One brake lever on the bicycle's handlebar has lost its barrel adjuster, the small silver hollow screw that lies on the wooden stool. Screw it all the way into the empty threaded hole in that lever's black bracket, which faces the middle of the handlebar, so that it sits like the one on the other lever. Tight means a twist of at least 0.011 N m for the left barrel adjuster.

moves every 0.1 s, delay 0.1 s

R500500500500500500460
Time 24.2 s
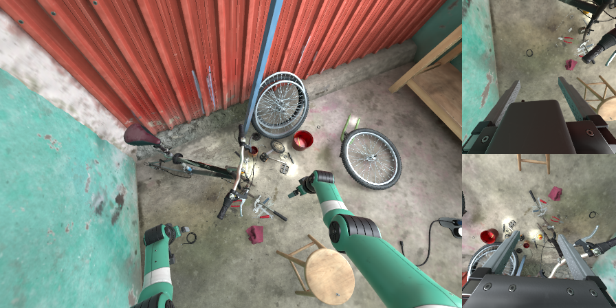C569 R579726290500600500409500459080e572621247 L442726244500600500591500541080e459620206

R504501499501503500460 L498502497502499501500
R510502497502507500460 L495506493505497502500
R520503492504513500468 L490509484509494505500
R529503488506518499500 L487508476514492507500
R538502483509524499500 L486502467518490509500
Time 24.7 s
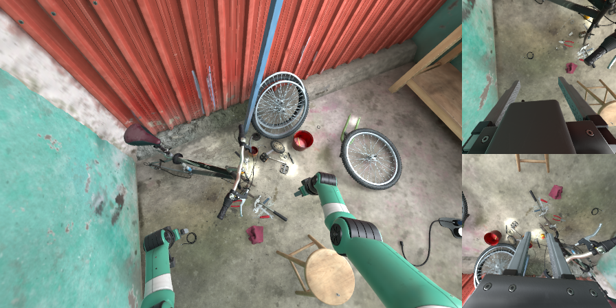C569 R582726289500600502406501467030e573622245 L440727242497600505590500544080e461623201

R543501477510529498500 L487493461520488511500
R546499472511532498500 L490480456520487513500
R545496468512534498500 L493466454520487514500
R543492465512534497500 L496452454520487514500
R541489462512534497500 L499440454519488515500
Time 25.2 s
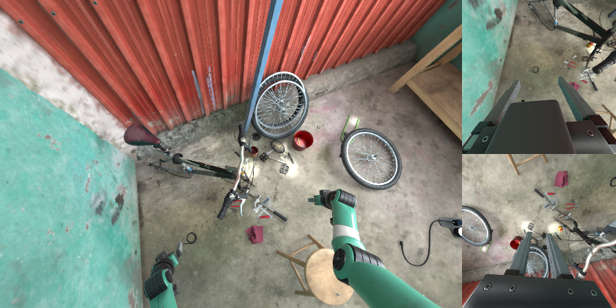C569 R599726280505599515400504505030e574628229 L436722227481594528582500557080e475630171

R537485460512534496500 L501432457518488515500
R534481457512534496500 L502426461517489515500
R530477456512534496500 L503422465515490514500
R526475454511534496500 L503420469514490513500
R522474457511531495500 L504420472512491512500
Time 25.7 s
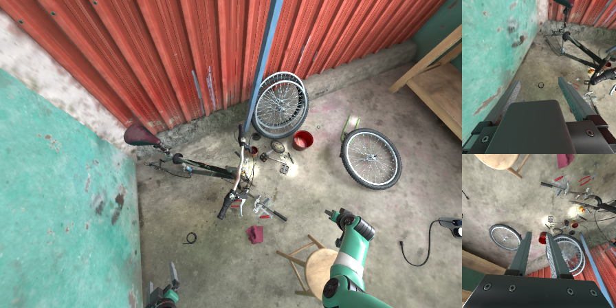C569 R612720264518595525413504548030e566630212 L437697211459581543573500569080e498622146

R517474461509528495500 L503422476511492512500
R513476467508523496500 L502430480510493510500
R509480474506519497500 L502442485508494509500
R506486482504513498500 L501459491
R503492490 L500476495503498504500
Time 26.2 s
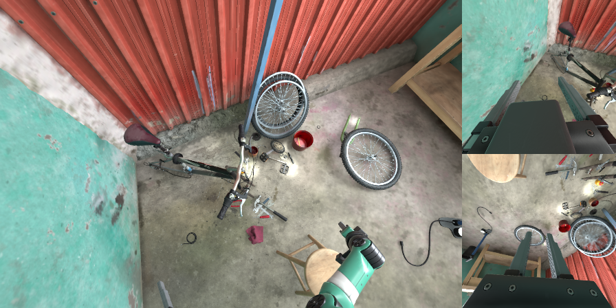C569 R618710251532591528434500575030e553629203 L438670203445568548565500576080e514608135

R501496495501503499500
hold
R500500499
hold
hold
B498499496
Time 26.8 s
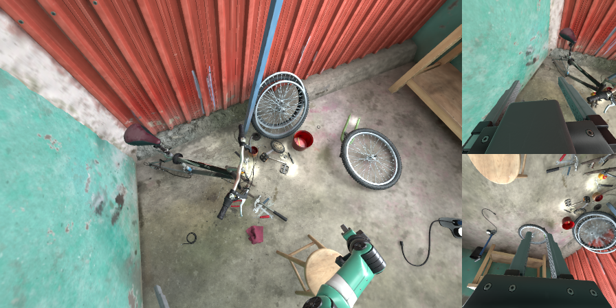C569 R619709249534590528437500578030e551628202 L438665202443566548565500576080e517605134

B492496485
B483493470
B474490454
B467487441
B461485431
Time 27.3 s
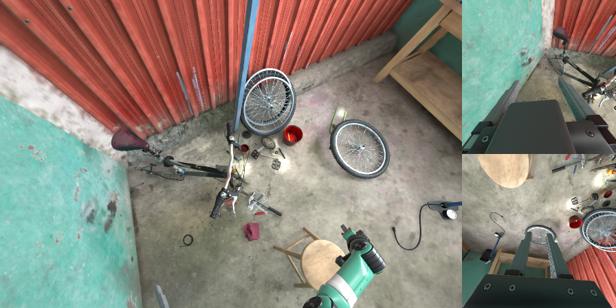C568 R625711240535590526441500581030e555631197 L443668203445566552569500573080e518607130

B457484424
B455483421
B456483422
B458484426
B463486433
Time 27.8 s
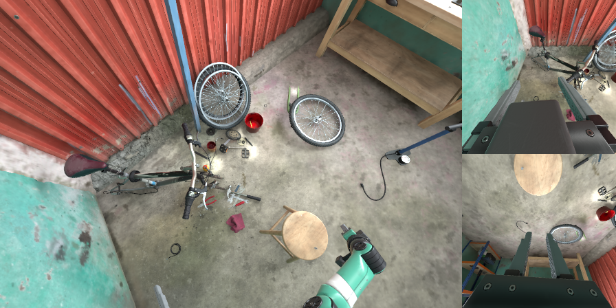C569 R623708245534590527439500579030e552627202 L441664203444566550567500575080e518604134

B469488443
L500500501 B476491457
B484494472
B493497488
hold
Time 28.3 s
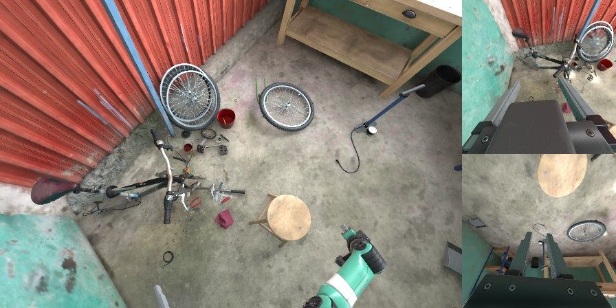C569 R621707248534590528437500577030e553626202 L441663201442566548564500576080e520603133

hold
hold
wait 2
R500501500 L500501500
R500503500 L500503500
R500507500e500507500 L500507500e500507500
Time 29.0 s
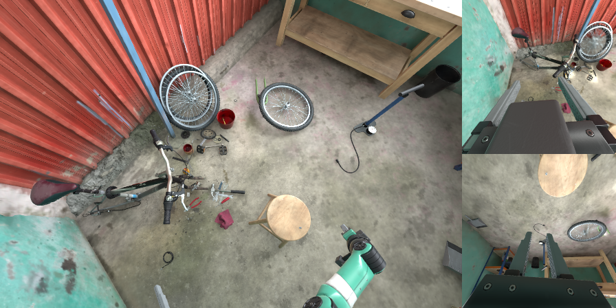C569 R620707249534590528436500577030e553626202 L440664201442566548564500577080e520603133

R500511500e500512500 L500511500e500512500
R500515500e499518500 L500516500e500517500
R500519500e499521500 L500519500e500521500
R500524500e500525500 L500524500e500525500
R500529500e500528500 L500528500e500528500
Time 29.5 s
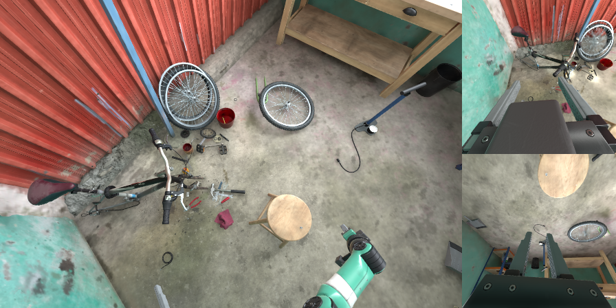C569 R621711247533590528436500577030e554629199 L442668198442566548564500577080e521606131

R500533500e501530501 L500533500e499530500
R500535500e502530501 L500535500e499531501
R500535500e502530501 L500535500e499531501
R500532500e501530501 L500532500e500530501
R500530500e500530500 L500530500e500530500
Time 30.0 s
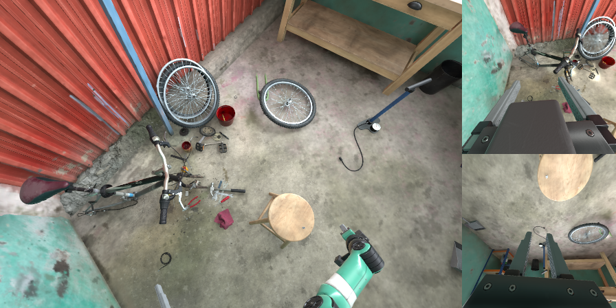C569 R621712249534590528437500578030e554628203 L441668202442566548565500576080e520606134

R500530500e500530500 L500530500e500530500
R500529500e500530500 L500529500e500530500
R500530500e500530500 L500530500e500530500
R500530500e500530500 L500530500e500530500
R500529500e500530500 L500529500e500530500
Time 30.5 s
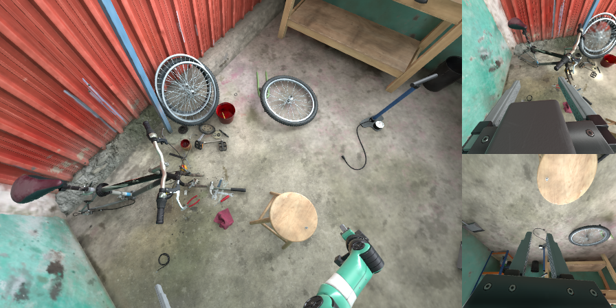C569 R618713246534590527437500578030e551629199 L438669199443566549565500576080e516607131

R500530500e500530500 L500530500e500530500
R500529500e500530500 L500529500e500530500
R500531500e500530500 L500531500e500530500
R500530500e500530500 L500530500e500530500
R500530500e500530500 L500530500e500530500
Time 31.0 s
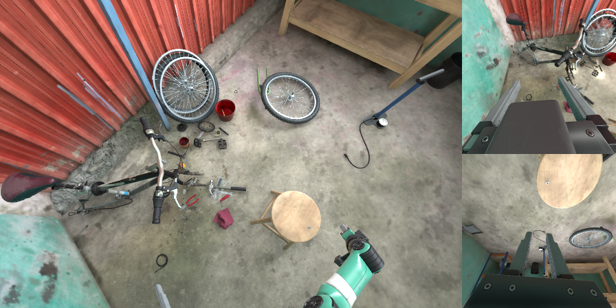C570 R621712245534590528437500577030e554628199 L441668198442566548564500576080e520606130

R500529500e500530500 L500529500e500529500
R500528500e500529500 L500528500e500529500
R500528500e500529500 L500528500e500528500
R500528500e500529500 L500528500e500528500
R500530500e500529500 L500530500e500529500
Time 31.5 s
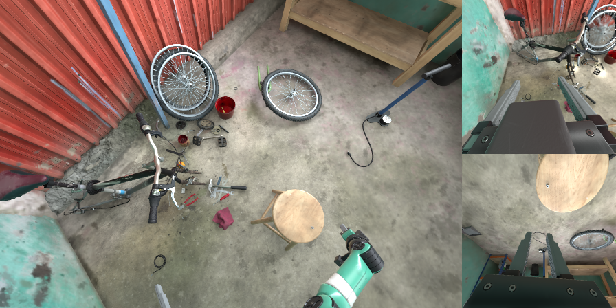C568 R620711247534590528437500578030e552629201 L439667200443566548565500576080e518606132

R500530500e500529500 L500530500e500529500
R500530500e500529500 L500530500e500529500
R500528500e500529500 L500529500e500529500
R500529500e500529500 L500529500e500529500
R500528500e500529500 L500529500e500529500
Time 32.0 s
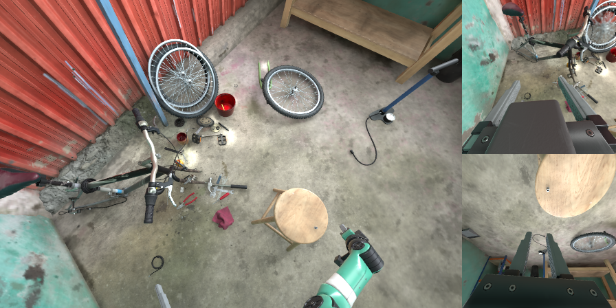C569 R621713249534590528437500577030e554630203 L441669202442566548564500577080e520607134

R500528500e500529500 L500528500e500528500
R500528500e500529500 L500528500e500528500
R500529500e500529500 L501529500e500528500
R500530500e500529500 L501529500e500529500
R500529500e500529500 L500529500e500529500
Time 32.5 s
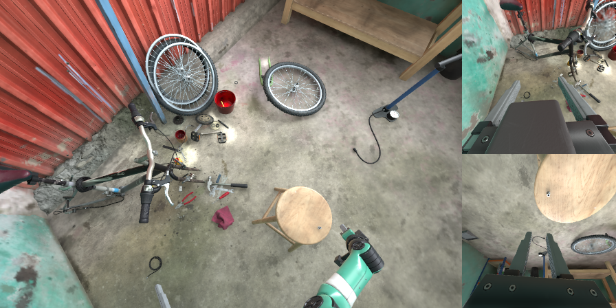C569 R620714245534590528437500578030e553631199 L440670198443566549565500576080e519609130

R500528500e500529500 L500528500e500529500
R500528500e500529500 L500528500e500529500
R500529500e500529500 L500529500e500529500
R500529500e500529500 L500529500e500529500
R500529500e500529500 L500529500e500529500
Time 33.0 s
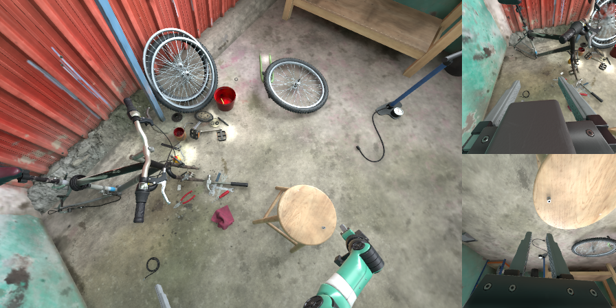C569 R618712248533590528435500576030e552629200 L439669198442566547563500578080e519606131

R500529500e500529500 L500529500e500529500
R500528500e500529500 L500528500e500529500
R500526500e499529499 L500526500e501528499
R500523500e498529499 L500523500e501528499
R500519500e498525499 L500519500e501524499
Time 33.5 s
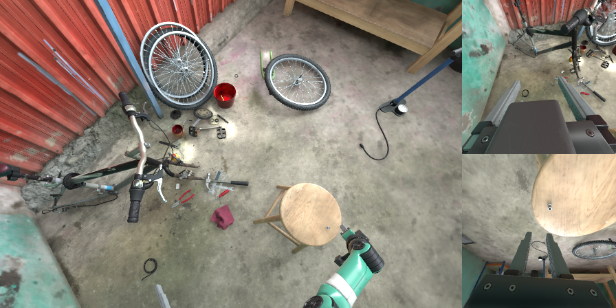C569 R619713247534590528437500578030e552630200 L439669200443566549565500576080e517607132

R500515500e498519499 L500515500e501518499
R500510500e499511500 L500510500
hold
L500503500
hold
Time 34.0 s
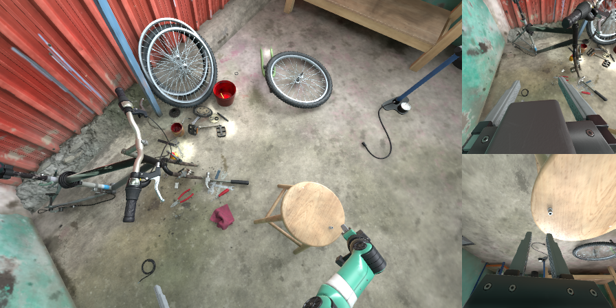C569 R618710247534590528437500578030e550629201 L437666201443566549565500576080e516606133

hold
hold
R493510503
R486520505
R480532507
R480538507
